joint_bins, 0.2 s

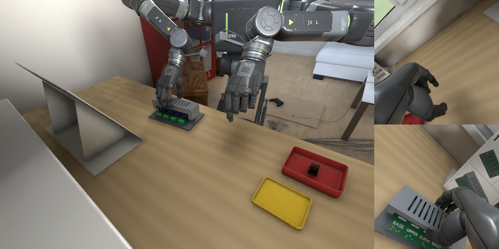R joints -54 145 49 117 56 -60 102, 523 -155 70, 0 0 -100, 99 -13 0, 46, tips 15 17 124, 21 77 125, 4 78 125, -13 78 122, -27 74 110. L joints 99 31 -84 91 60 -73 55, 622 97 136, -1 -1 -100, -99 13 1, 24, tips 15 -20 124, 15 -73 125, 6 -44 74, -10 -40 66, -21 -39 60. Torso joints 178. Camera 1060 177 430, -70 -38 -60, -41 91 -8

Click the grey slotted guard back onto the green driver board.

127 127 128 127 129 130 127 81 128 128 128 128 128 128 128 128 128 128 128 128 128 128 128 128 128 128 128 128 128 128 63 128 128 128 128 128 128 128 128 128 128 128 128 128 128 128 128
